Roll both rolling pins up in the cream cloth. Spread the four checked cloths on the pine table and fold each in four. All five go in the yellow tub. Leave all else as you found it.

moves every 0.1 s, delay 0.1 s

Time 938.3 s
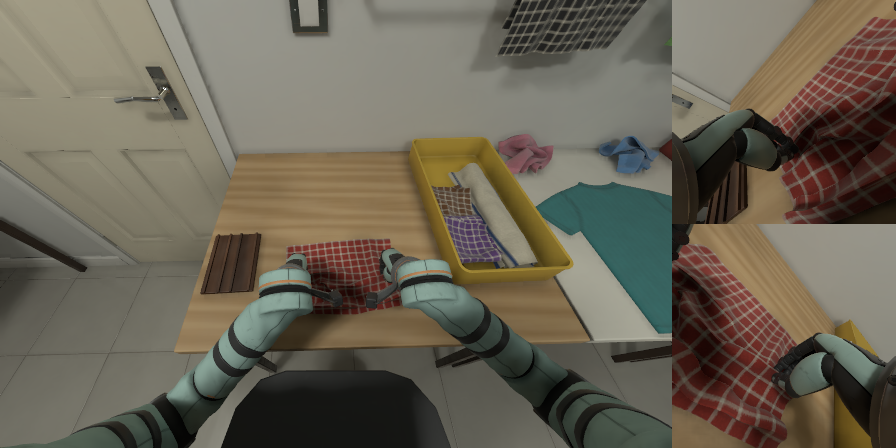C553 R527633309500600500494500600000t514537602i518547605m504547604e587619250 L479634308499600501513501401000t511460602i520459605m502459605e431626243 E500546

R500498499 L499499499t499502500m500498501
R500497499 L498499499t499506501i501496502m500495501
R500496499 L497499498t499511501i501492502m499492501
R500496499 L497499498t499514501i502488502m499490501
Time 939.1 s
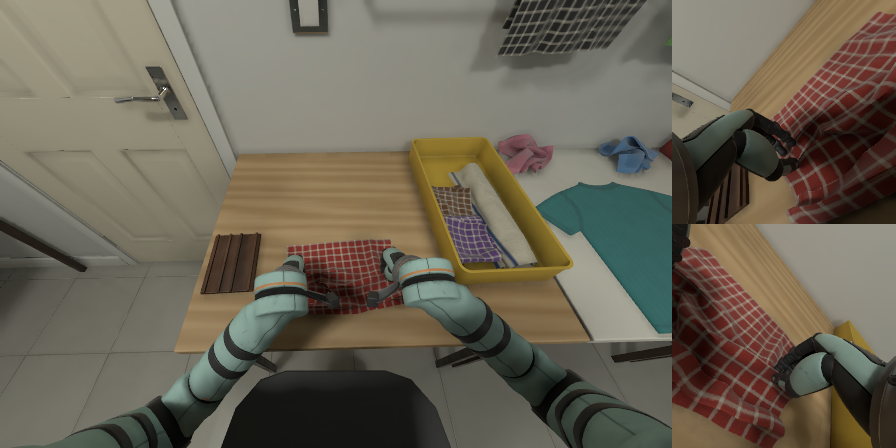C553 R527631309500600500494500600000t514537602i518547605m504547604e586619250 L477634307499600501513501401013t510474603i521448607m502449606e430626242 E500546

R501496500 L499503499t501501500
R501496499 L499503499m501500500
L500501499t501500501
L500500499t501499501i499501499
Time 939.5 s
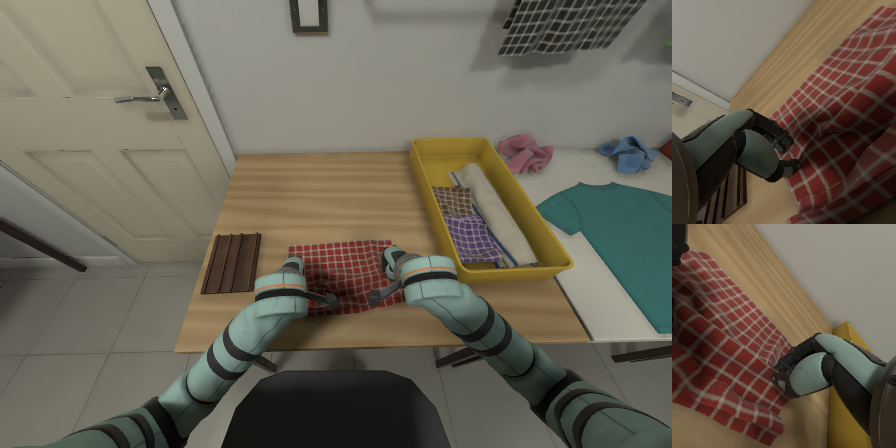C553 R528630309500600500494500600000t514537602i518547605m504547604e586619250 L477636307499600501513501401019t512476604i519445606m503445606e428626242 E500546

hold
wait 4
L500499499
L500500499
hold
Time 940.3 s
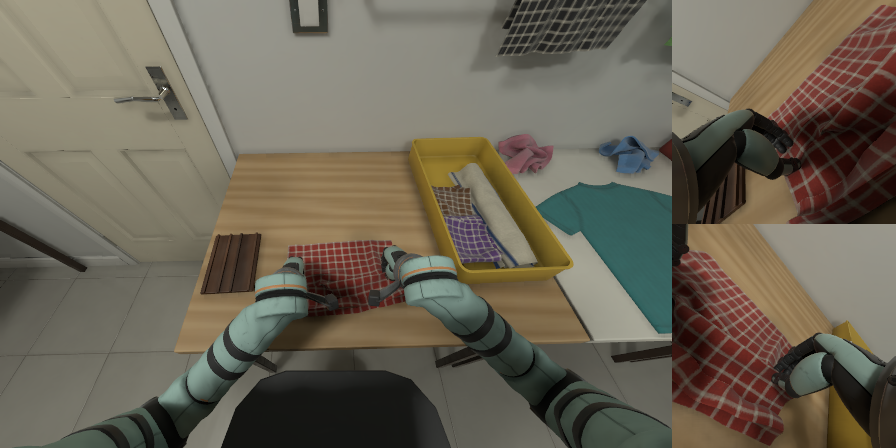C553 R528630309500600500494500600000t514537602i518547605m504547604e586619250 L477636307499600501513501401017t512475605i518446605m503445606e428626242 E500546

L500500500t501503500i500498500m500498500
L500501500
Lt501503500
Lt501503500
Lt501506500i500497500m500498499
hold
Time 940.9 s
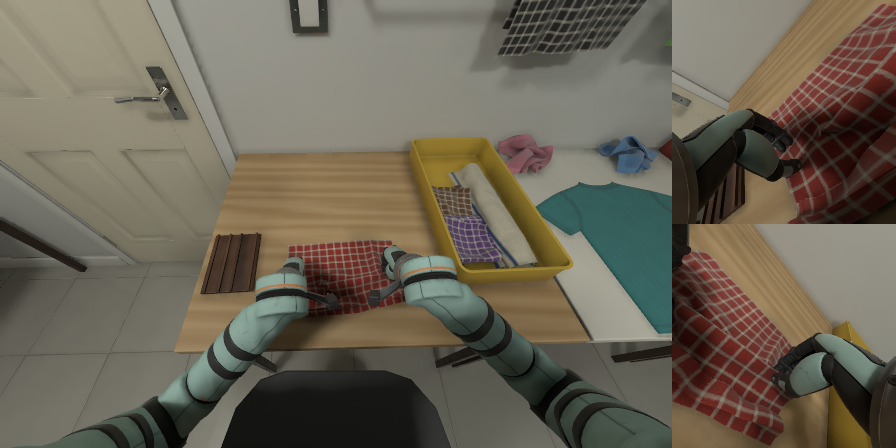C553 R528630309500600500494500600000t514537602i518547605m504547604e586619250 L477637307499600501513501401020t512477604i518444605m503444605e428626242 E500546

Lt501507501i500497500m500497500
Lt501508501i500497500m500497500
L499501499t501509501i500497500m500496500
Lt501510500i500496500m500496500
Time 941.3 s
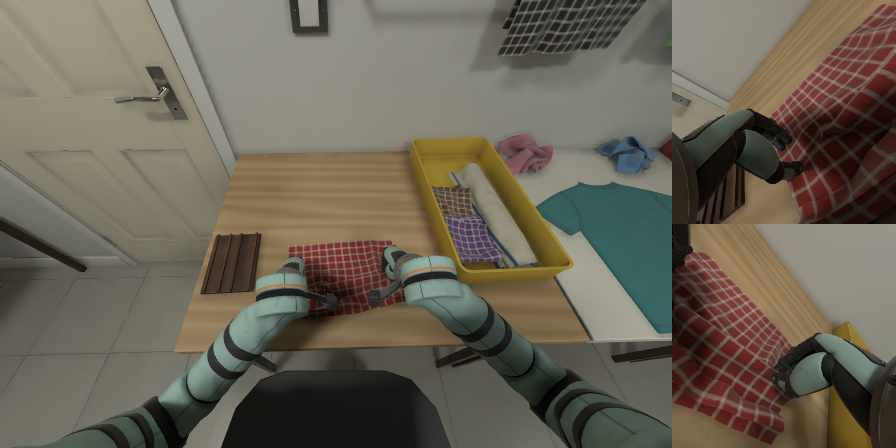C553 R528630309500600500494500600000t514537602i518547605m504547604e586619250 L477637307499600501513501401028t513481604i518440605m503440605e428626242 E500546

L500501499
L500500499t501508500
Lt501508501i500498500m500497500
hold
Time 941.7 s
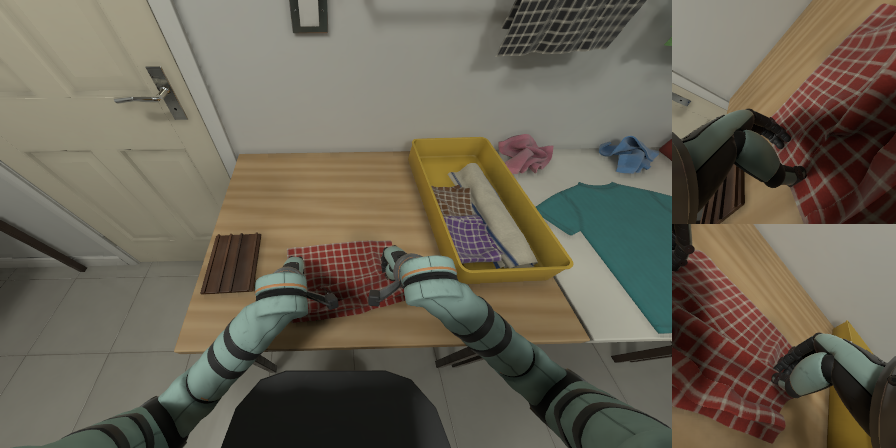C553 R528630309500600500494500600000t514537602i518547605m504547604e586619250 L477637307499600501513501401039t513488604i518437605m503437605e428626242 E500546

Lt500507500i500496500m500496500
L500501499t500505500
Lt500506500i500495500m500496500
L500500499
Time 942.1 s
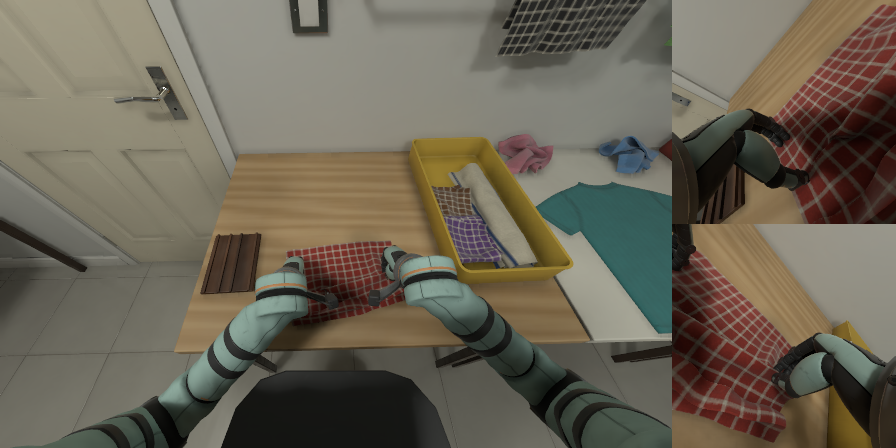C553 R528630309500600500494500600000t514537602i518547605m504547604e586619250 L477637307499600501513501401047t513493604i518433605m503433605e428626242 E500546

Lt500505500i500496500m500496500
L499500500
Lt500505500i500496500m500496500
Lt500504500
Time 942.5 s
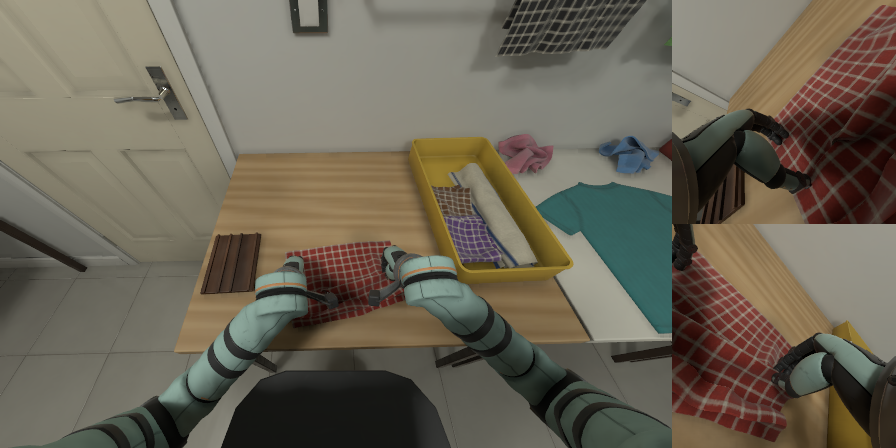C553 R528630309500600500494500600000t514537602i518547605m504547604e586619250 L477637308500600501513501401055t513497604i518429605m503429605e428626242 E500546

L500500499t500502500
hold
Lt500497500i499503500m500501500
Lt500492500i499506500m500503500
Lt500487500i499509500m500505500
Li500507500
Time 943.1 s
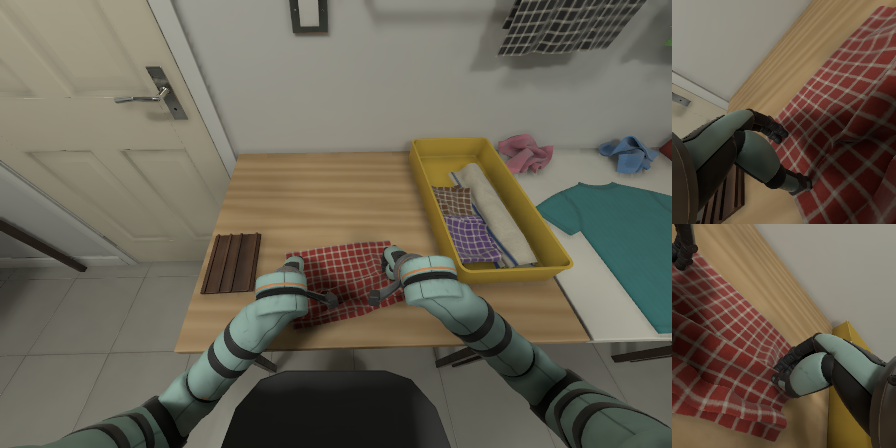C553 R528630309500600500494500600000t514537602i518547605m504547604e586619250 L477637308499600501513501401057t513498604i518429605m503428605e428626242 E500546

Lt501492500m500504500
Lt500504500i501492500m500495500
Lt500506500i500491500
Lt500507500i500492500
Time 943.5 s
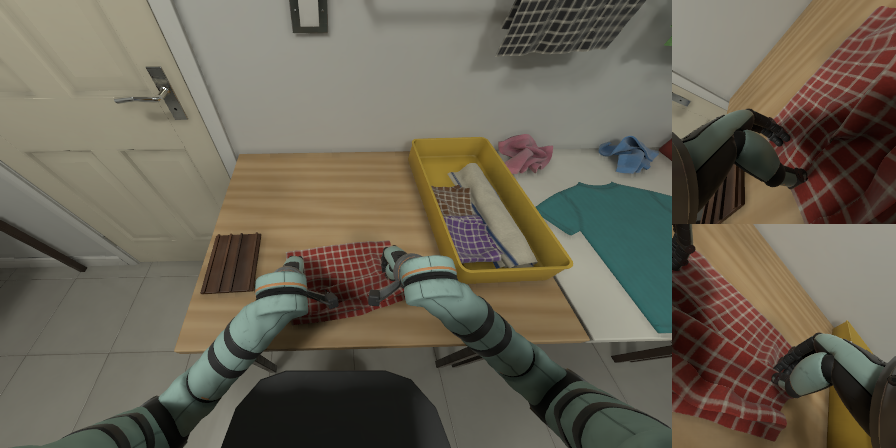C553 R528630310500600500494500600000t514537602i518547605m504547604e586619250 L477637308499600501513501401045t512490604i518434605m503431605e428626242 E500546

Lt501507500
hold
hold
hold
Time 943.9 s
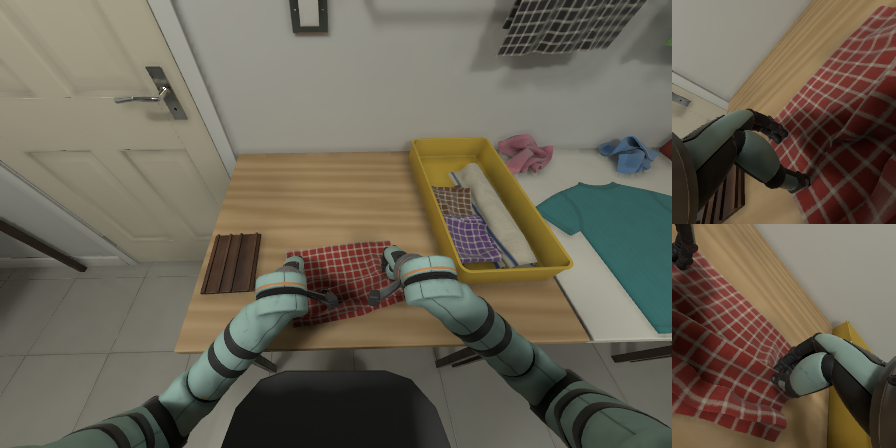C553 R528630309500600500494500600000t514537602i518547605m504547604e586619250 L477637308499600501513501401058t512496604i518426605m503426605e428626242 E500546

L500500499500500500500t501502500m500501500
L500499500496500499500t500498500i500502500
L499498501492500499500t500490500i500506500m500503500
L499497501490500499500t501481499i500511500m501506500
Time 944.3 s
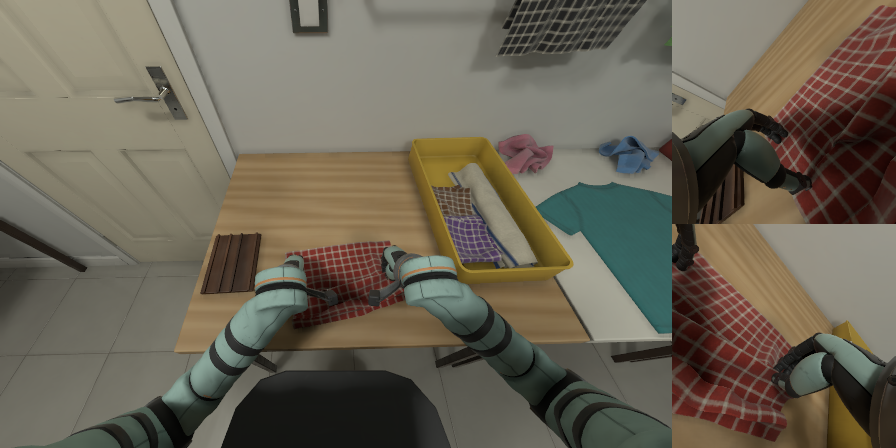C553 R528630309500600500494500600000t514537602i518547605m504547604e586619250 L477636308500600496514496401058t513497604i518427605m503427605e430626242 E500546

L500497500490500499500t501476497i500515498m500508499
L500498500t501484498i500512499m500508500
R499498499 Lt499511501i500492501m500496501
L499498499500500500500i500487501m500494501
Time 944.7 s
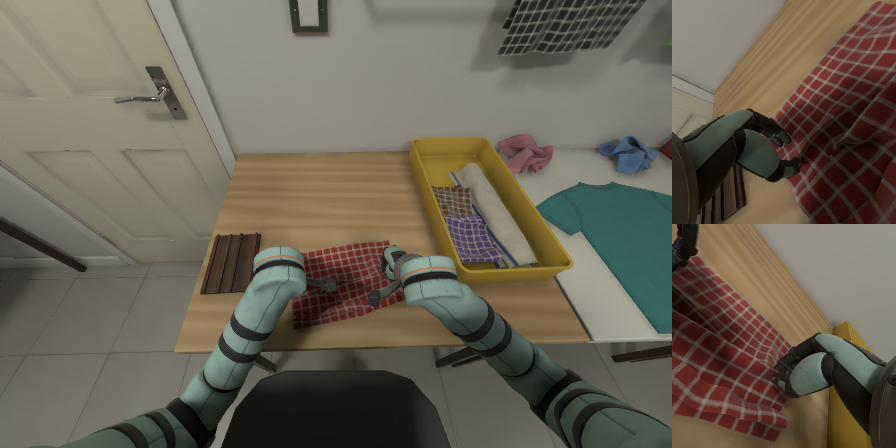C553 R528630309500600500494500600000t514537602i518547605m504547604e586619250 L477636308501599485513485402025t514475603i518441604m503435605e438627242 E500546

Lt499516501
Li500494500m500496500
Li500496500m500497500
hold
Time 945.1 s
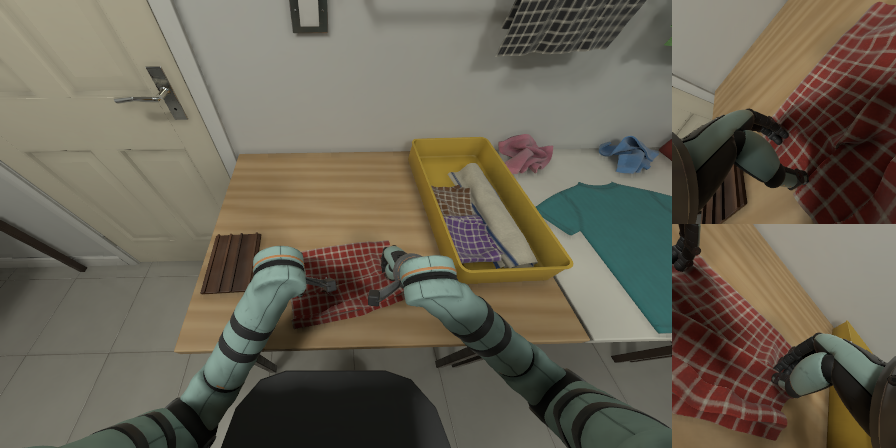C553 R528630309500600500494500600000t514537602i518547605m504547604e585619250 L477635308501599485513485402052t512493604i518428606m503428605e439627242 E500546

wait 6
L499501501i500499499m501500500
L499501502
L499501504
L499501507m500499501
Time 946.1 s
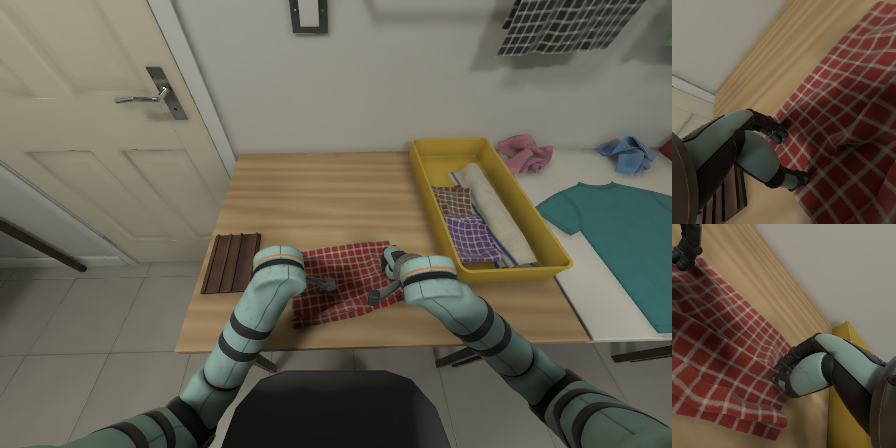C553 R528630310500600500494500600000t514537602i518547605m504547604e585619250 L477636309501599486513486402052t512493604i518428605m504428605e438627243 E500546

L499501508
L499501508i501499501m499498501
L498501509
L498502509m499496501
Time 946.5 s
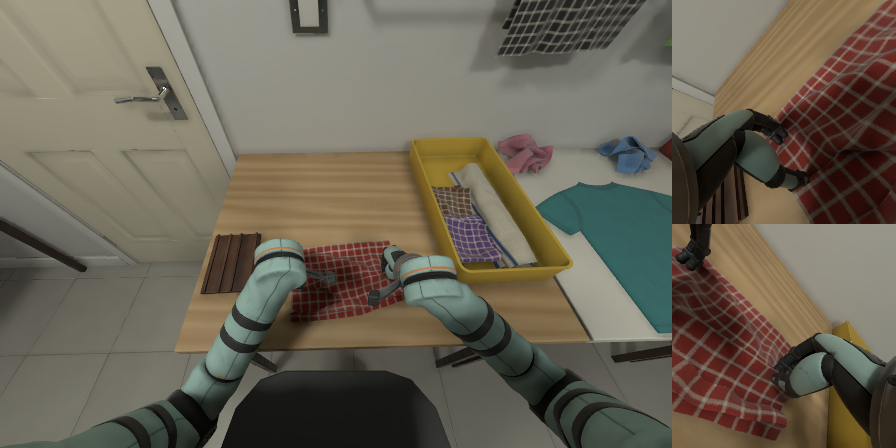C553 R528630310500600500494500600000t514537602i518547605m504547604e585619250 L477636312501599486513486402051t512493604i518428604m504430605e438626246 E500546

L498502509
L498502510
L498502510i500496500m500496501
L498502510
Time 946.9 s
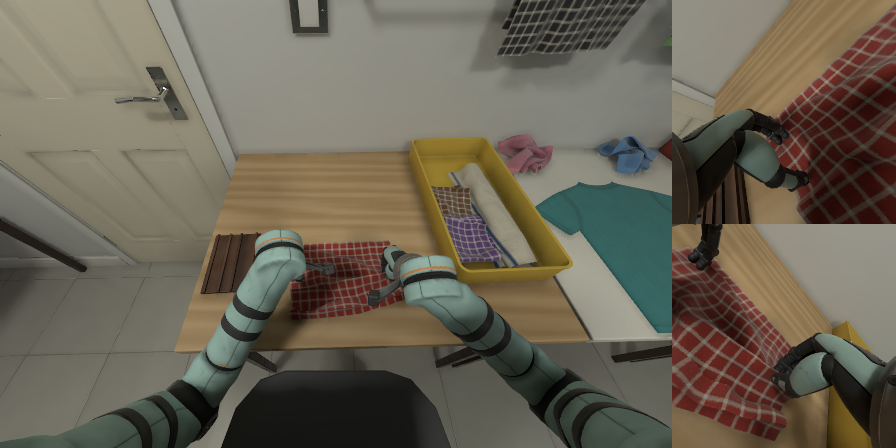C553 R528630310500600500494500600000t514537602i518547605m504547604e585619251 L476636317501599486513486402051t512493604i518430605m503429605e438625250 E500546

L499502509m500495501
L499502508i500495500
L498501507
L498501506m500495501
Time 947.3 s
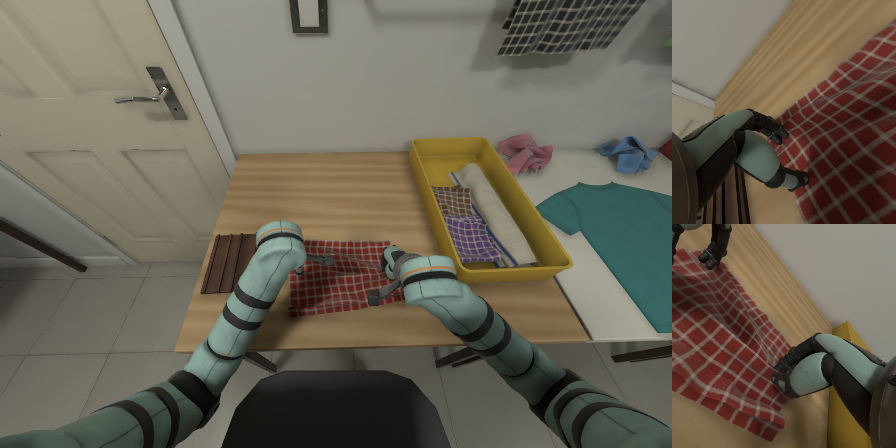C553 R528630310500600500494500600000t514537602i518547605m504547604e585619250 L476636321501599486513486402051t512493604i518429605m503429605e438624253 E500546

hold
hold
hold
L500498498501501500500i500499500m500498500e494500501
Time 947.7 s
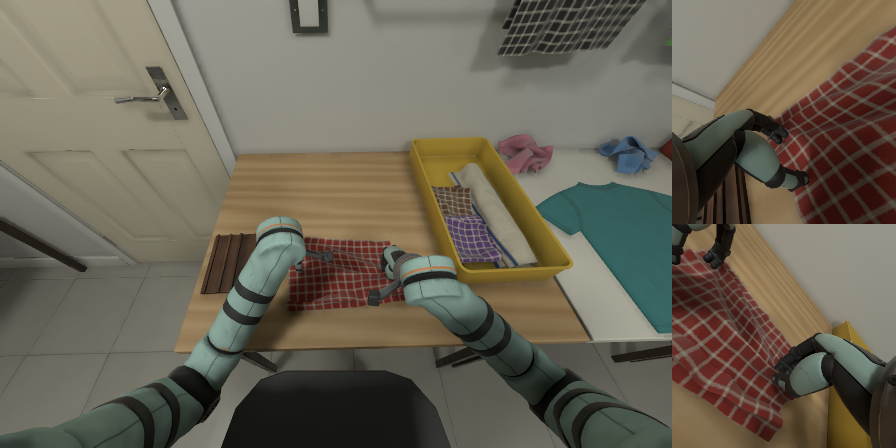C553 R527630310500600500494500600000t514537602i518548605m504547604e585619250 L476635322501599486513486402053t512493604i518427605m504428605e438624254 E500546

L501495495503502500500t500499500i500502500m500501500e488499501
L501494491505502500500t500495500e483499500
L501495486505502500500t500498500i500501500m500502500e479499498
L501496484505502501500t500497500i500501500e479499498
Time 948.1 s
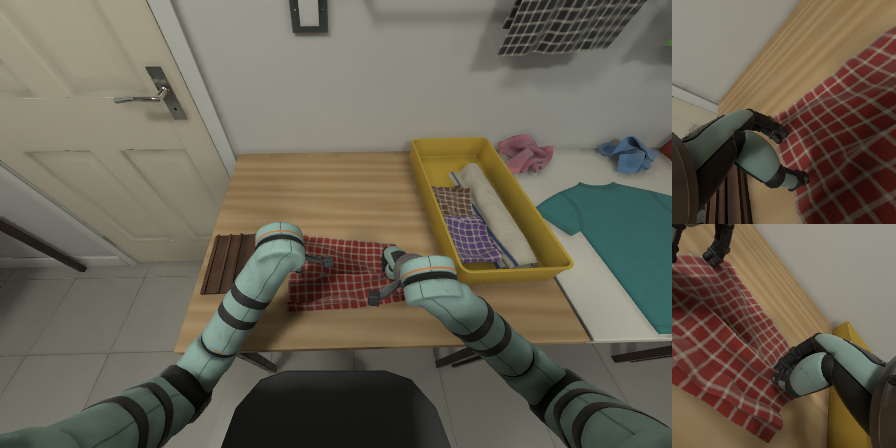C553 R528630309500600500494500600000t514537602i518547605m504547604e586619250 L476634321501599489511489401053t512493604i518427605m504427605e433624254 E500546

L501497484505503501500t501492500i500505500m500503500e482499495
L501501483505503500500t500499500i500501500m500501500e485501491
L502504484505502500500t500494500i500504500m500503500e486501490
L501505490t500504500i500501500
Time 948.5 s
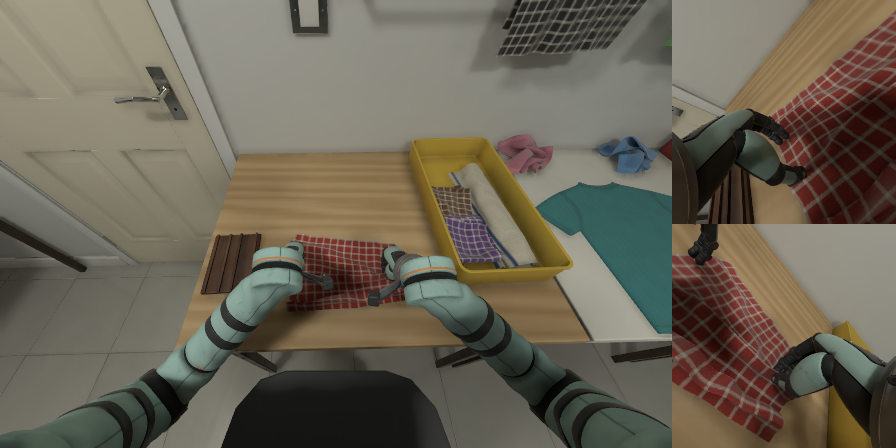C553 R528630309500600500494500600000t514537602i518547605m504547604e586619250 L477634314500600499507499400043t513486604i518431605m504430605e425624251 E500546

L500503496t500503500i500501500
L500503499
L500503500
hold
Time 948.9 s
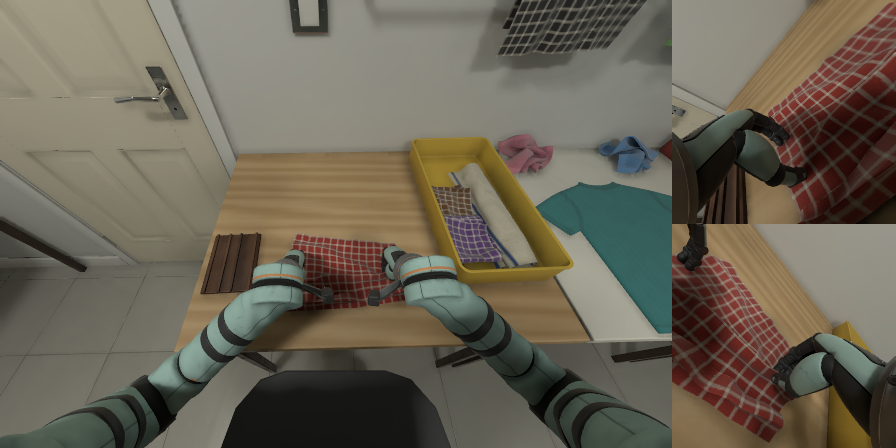C553 R528630309500600500494500600000t514537602i518547605m504547604e586619250 L477636311499600501506501400044t513489604i518432605m504431606e422624249 E500546

hold
L500498499t500503500i500497500m500497500
L500497499
L500496499t500505500i500496500m500495500
L500496499t500502500i500498500m500498500
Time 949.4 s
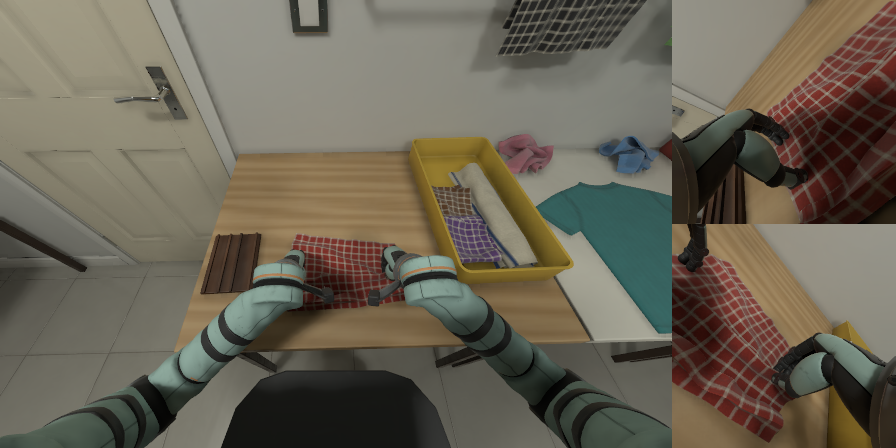C553 R528630309500600500494500600000t514537602i518547605m504547604e586619250 L477636311499600501506501400048t513491604i518430605m504430605e422624249 E500546

L500497499t500505500i500495500m500496500
hold
L500498499i500497500
Lt500502500i500498500m500498500
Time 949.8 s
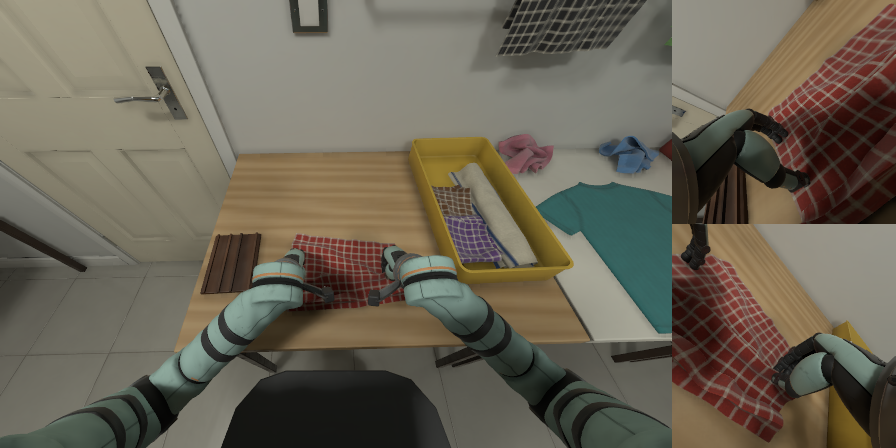C553 R528630309500600500494500600000t514537602i518547605m504547604e586619250 L477635311499600501506501400057t513495604i518425606m504426605e423624249 E500546

Lt500503500i500497500m500497500
Li500498500
hold
Lt500503500i500498500m500497500
Lt500503500i500497500
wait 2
L500499499
L500501499
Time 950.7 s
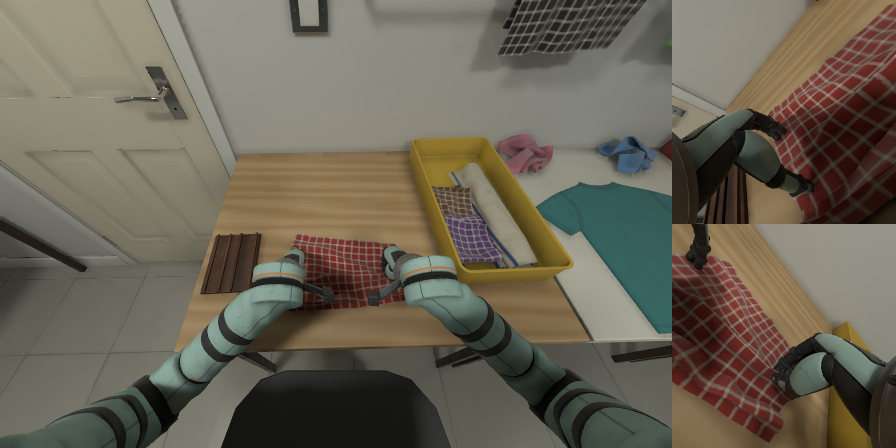C553 R528630309500600500494500600000t514537602i518547605m504547604e586619250 L477635311499600501506501400069t512502604i518420606m503420605e423624249 E500546

L500503499
L500502499
hold
hold
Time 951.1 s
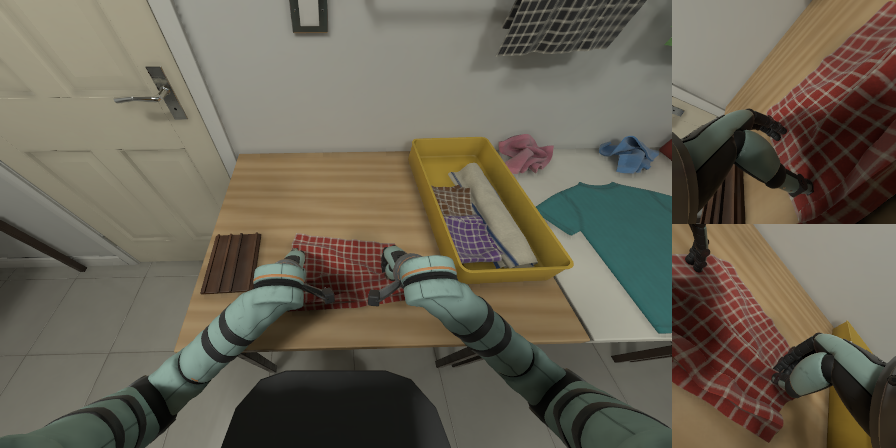C553 R528630309500600500494500600000t514537602i518547605m504547604e586619250 L477637311499600501506501400069t512502604i518420606m503420605e422624249 E500546

hold
Lm500499500
L500501499t500498500i500502500m500501500
Lt500494501i500503500m500502500
L499501499t501487501i499507501m500504500
Lt501482501i499509501m500506500
Lt501481500i499509501m500506500
Lt501479498i500510499m500507499
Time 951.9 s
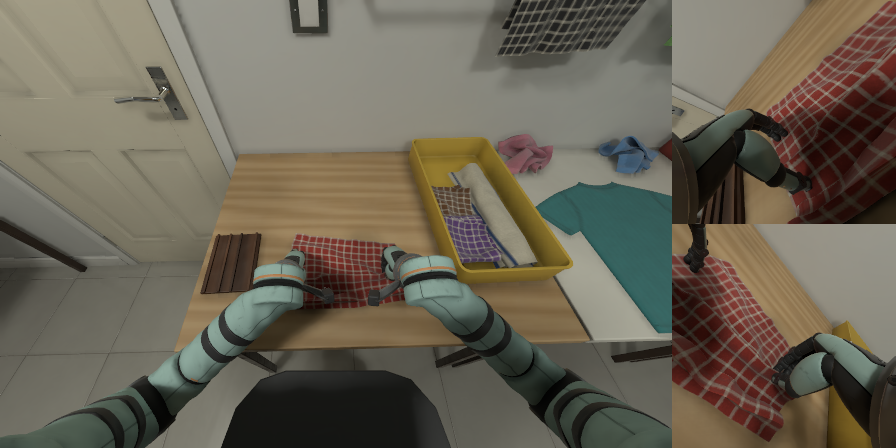C553 R528630310500600500494500600000t514537602i518547605m504547604e586619250 L477637311499600501506501400059t512497605i517426606m503423605e422624249 E500546

Li500508499m500506500
L500501500i500508498m500507499
Lt501493498i500508498m500509499
Lt500501500i500503499m500505500
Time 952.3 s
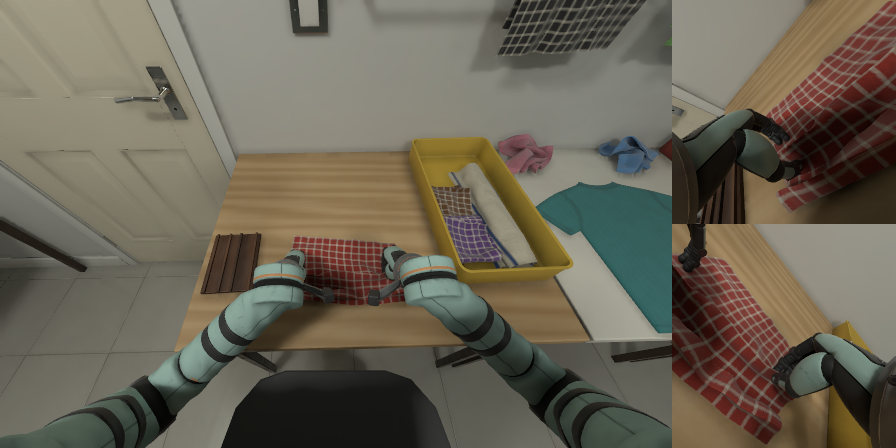C553 R528630309500600500494500600000t514537602i518547605m504547604e586619250 L477637311499600501506501400032t513478603i517435605m503431605e422624249 E500546

Lt499511502i501494501m500497501
Lt499518502i501489501m500492501
Lt499518501i501489501m500491501
Lt500517500i500494500m500495500
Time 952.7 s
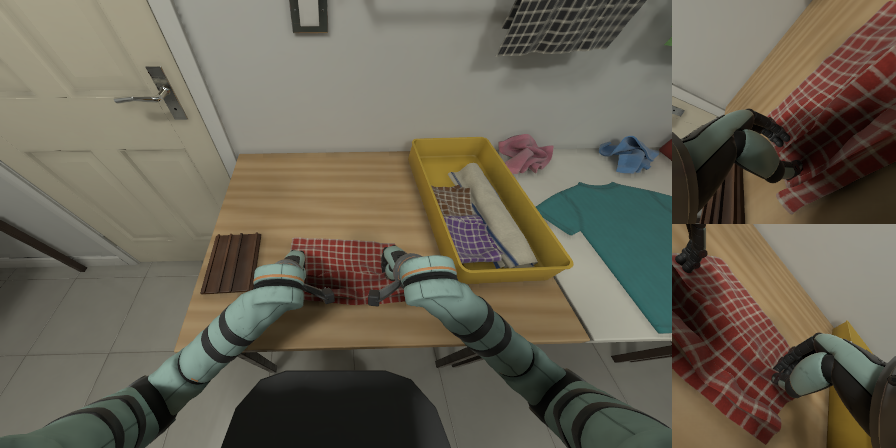C553 R528630309500600500494500600000t514537602i518547605m504547604e586619250 L477637311499600501506501400036t513481604i518433605m503432605e422624249 E500546

Lt500513499
Lt500510499
Lt500501500i500502500m500501500
Lt500492501i500503500m500502500
